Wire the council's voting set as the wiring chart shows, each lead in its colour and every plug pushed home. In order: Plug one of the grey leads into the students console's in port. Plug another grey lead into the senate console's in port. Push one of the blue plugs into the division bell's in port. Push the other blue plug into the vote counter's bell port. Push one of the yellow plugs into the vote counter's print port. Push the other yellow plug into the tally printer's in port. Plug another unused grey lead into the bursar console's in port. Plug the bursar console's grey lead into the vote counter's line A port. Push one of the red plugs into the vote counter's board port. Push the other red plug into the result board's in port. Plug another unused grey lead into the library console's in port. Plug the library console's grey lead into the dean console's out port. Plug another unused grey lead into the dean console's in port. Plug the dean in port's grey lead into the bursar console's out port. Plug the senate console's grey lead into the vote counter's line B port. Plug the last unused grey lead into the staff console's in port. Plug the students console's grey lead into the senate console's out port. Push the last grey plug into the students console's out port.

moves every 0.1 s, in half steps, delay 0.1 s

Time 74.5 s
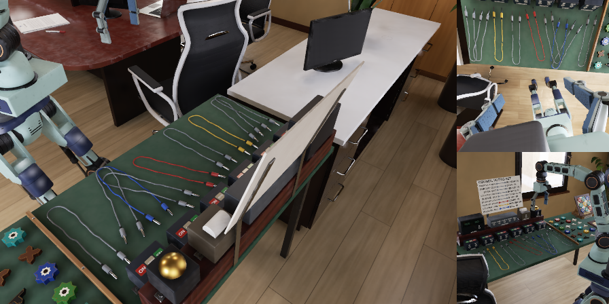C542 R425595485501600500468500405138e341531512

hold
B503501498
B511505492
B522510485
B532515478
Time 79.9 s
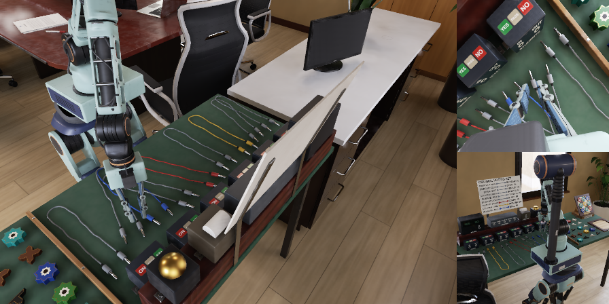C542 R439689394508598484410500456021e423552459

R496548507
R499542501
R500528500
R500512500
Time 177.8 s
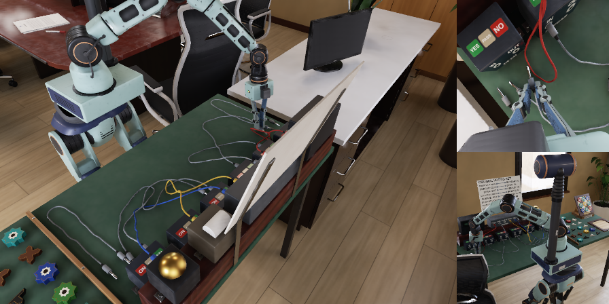C542 R538695514511598485416501446012e460576535

R486486489500464503500
R497494477500470503500
R510504470501476501500
R515506473500486500500
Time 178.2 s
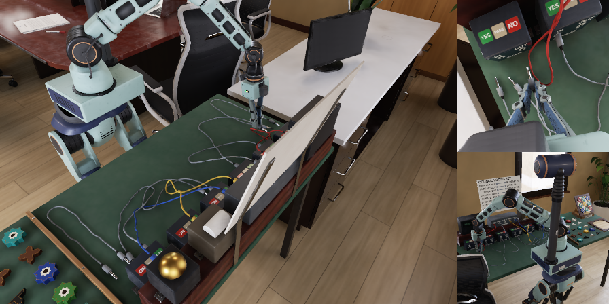C542 R536693511513598488432500426012e459570530

R518502479500496500500
R515498490
R510500493
R506500497500500497500
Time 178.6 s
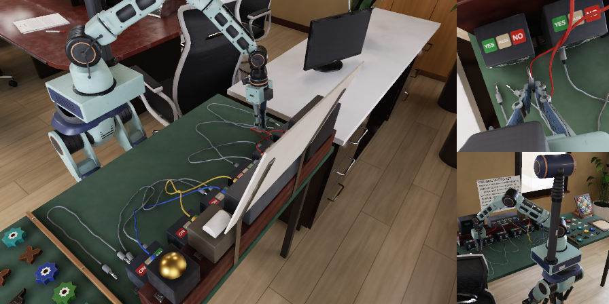C542 R539693507514598489437500422012e461572525

hold
hold
R500500500
hold
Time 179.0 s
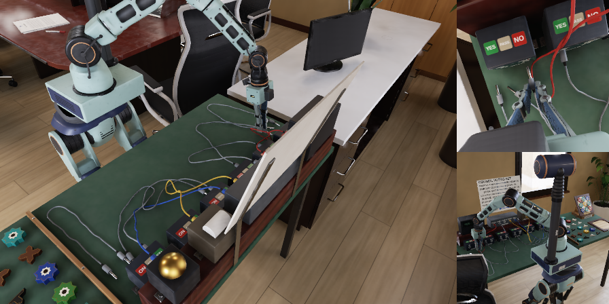C542 R540693506515598489437501422012e461572525

R506500494499498501500
R510500490
R515502487
R520500486
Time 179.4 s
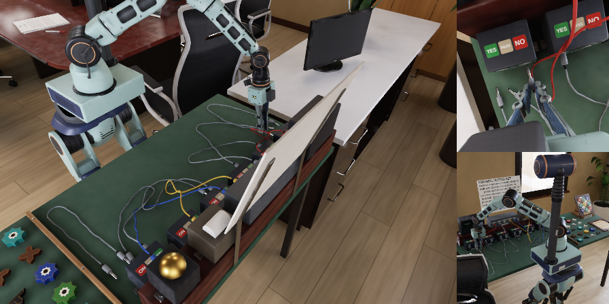C542 R542693504514598489438500422012e462573524

R524500481
R529500476
R532500476501500499500
R535500473
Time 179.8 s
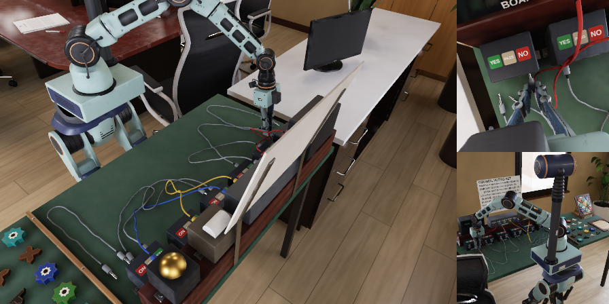C542 R546693501513599489438499422012e464577522

R534498474
hold
R510498493
R501498499
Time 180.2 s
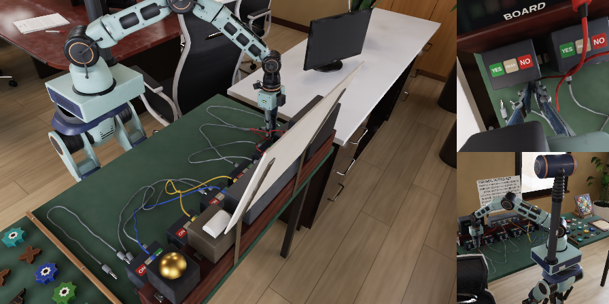C542 R549694499512599490438500422012e466580519

R500498500
hold
hold
R500496500
R499496501499500499510
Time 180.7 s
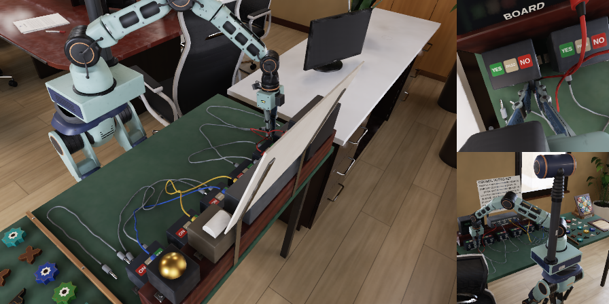C542 R549694499514599490438500422012e466579519

hold
hold
R499502501
R499498501
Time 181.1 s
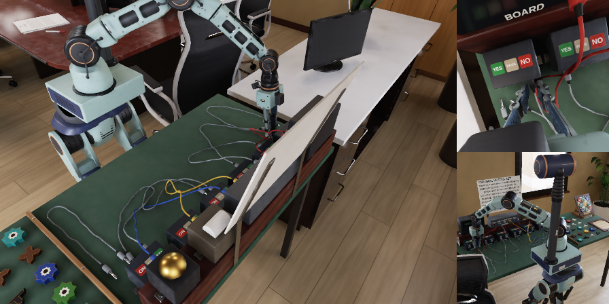C542 R548693499514598489438500422022e465578520

R497482503
R496466504500498500500
R499464510500486500500
R504474518500472500500
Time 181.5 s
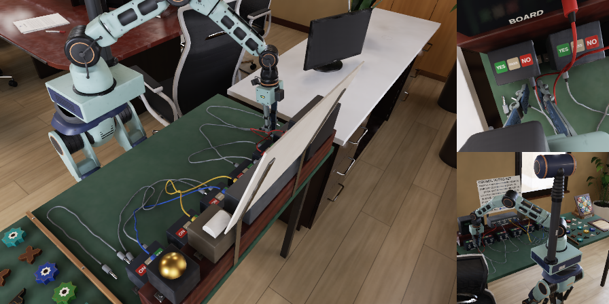C542 R548688500515598489440500420022e464575520

R505488521501466501500
R503498523501462501500
R499502518500462500500
R497504520500462500500
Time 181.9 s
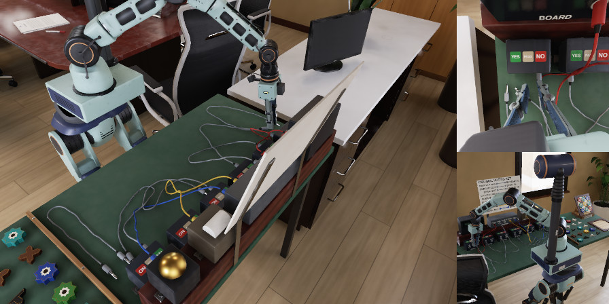C542 R549686505517598493463500407022e463572518

R495502520500464500500
R496500518500466500500
R495500520500464500500
R493500521500462500500
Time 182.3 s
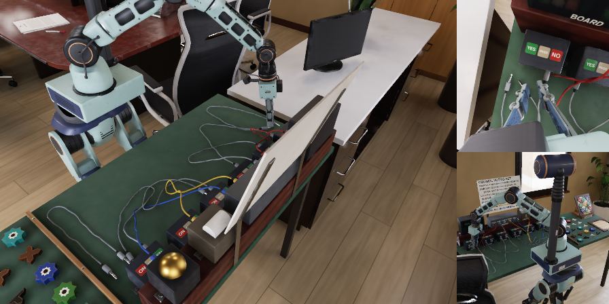C542 R548686509518598498490499400022e462570515

R492500523501464501500
R490498524501466501500
R489496526500476500500
R489494526500488500500
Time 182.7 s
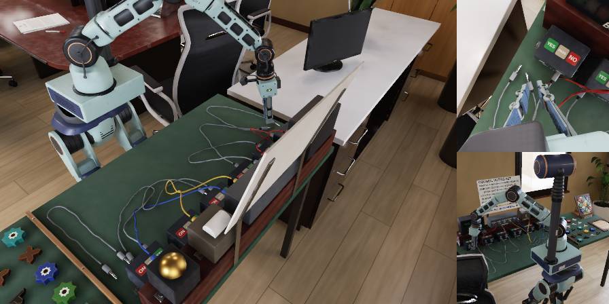C542 R546686514517598502517499401022e461569512

R493496516500496500500
R497500506
hold
hold
R494514497
